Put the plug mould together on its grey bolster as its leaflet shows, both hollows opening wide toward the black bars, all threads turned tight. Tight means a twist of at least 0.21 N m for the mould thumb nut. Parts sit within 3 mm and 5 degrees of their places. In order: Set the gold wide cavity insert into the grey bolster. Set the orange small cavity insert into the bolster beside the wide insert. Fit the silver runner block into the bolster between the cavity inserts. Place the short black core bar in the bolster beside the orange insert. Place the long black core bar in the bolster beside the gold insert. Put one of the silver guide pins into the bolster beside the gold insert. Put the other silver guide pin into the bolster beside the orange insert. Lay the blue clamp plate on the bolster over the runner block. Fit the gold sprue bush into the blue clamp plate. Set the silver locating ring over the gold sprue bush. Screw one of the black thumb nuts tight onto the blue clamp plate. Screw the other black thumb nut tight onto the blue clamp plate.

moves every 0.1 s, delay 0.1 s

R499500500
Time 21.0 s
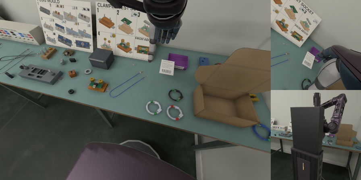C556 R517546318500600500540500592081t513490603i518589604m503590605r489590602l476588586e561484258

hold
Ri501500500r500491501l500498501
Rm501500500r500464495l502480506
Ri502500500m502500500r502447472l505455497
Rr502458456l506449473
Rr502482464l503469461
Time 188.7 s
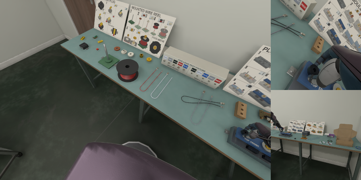C556 R631630275499600501575500566011t512524604i512557605m505538553r491536547l482535543e613554199

R499500501499527499500
R499499501
Rt506515495i503482494
R499500500
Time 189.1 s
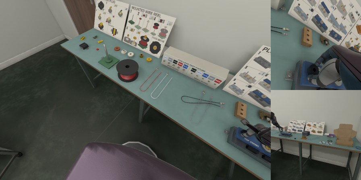C556 R632630275500600500588500547011t512524604i513557605m505538553r491536547l482535543e615555204

Rt504513496i502485496
R503500503t501505499i501494499
R509501507t499499500i500501500
R512501514t499498500i500504500
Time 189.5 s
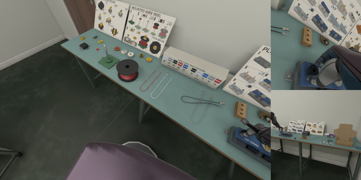C556 R633630276500600500588500547015t512519605i513555605m505538553r491536547l482535543e615555205

R512501519t500500499i499507500
R512501519t503494499i500514500m500499504r500500502l500499503
R513500515t504492499i500517500m500500505r500499503
R514499509t501493499m500500505r501497504l501498505
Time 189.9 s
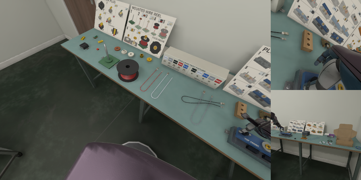C556 R637630282500600500588500547039t514502604i512570605m505537556r491535549l481534545e616556210

R514499504m500500505r500499505l500500503
R515499499m500499504r500500503l500500502
R516499495m500499503r500501503l500500501
R513499489t495502501m500500502r500500502l500500501
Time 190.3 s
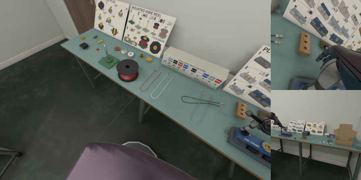C556 R643630283500600500588500547046t520498604i512577605m505536561r492534553l481534548e616556211

R507500482
R497501481t491501500
R488501485t490497499l501500501
R482501491t491493499r500500501
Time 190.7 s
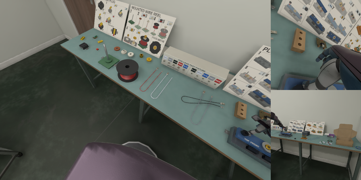C556 R643630278500600500589500546036t511509605i512577605m505537562r492534555l482534549e615555206

R482500497500500500500t496490499
R485500503t500491499l500499501
R488500506t504493499
R492500509t506497500
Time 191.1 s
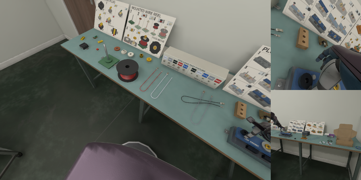C556 R638630278500600500589500546046t506498603i512577605m505537562r492534556l482533550e615556206

R496500511t506499500
R501500512t506502501
R504499511t504503501
R508499508t504505501
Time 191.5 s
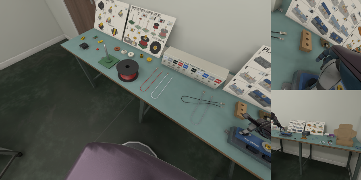C556 R638630282500600500589500546050t513494603i512577605m505537562r492534556l482533550e616557210

R511500504t502508501
R513500500t499507501
R515500496t497507501
R512500490t496507501
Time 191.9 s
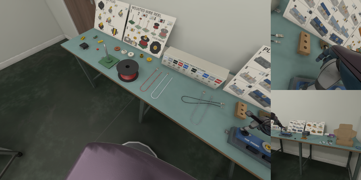C556 R643630283500600500589500546043t519501604i512577605m505537562r492534556l482533550e616557211

R506500483t493505500
R497500483
R489501486t493497499
R484501492t494494499
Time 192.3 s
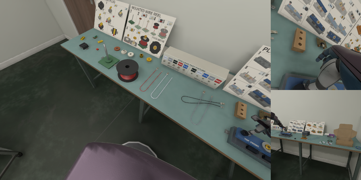C556 R643630278500600500589500546032t512512604i512577605m505537562r492534556l482533550e615556206

R483501497t497490499
R484500502t501488499
R486500506t504488500
R489500510t508491500
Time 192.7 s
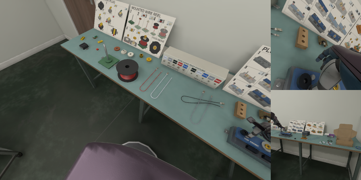C556 R638630278500600500589500546043t504501603i512577605m505537562r492534556l482533550e615556206

R494500513t510496500
R500500513t510500501
R505500511t508503501e502499511
R508500508t504506501
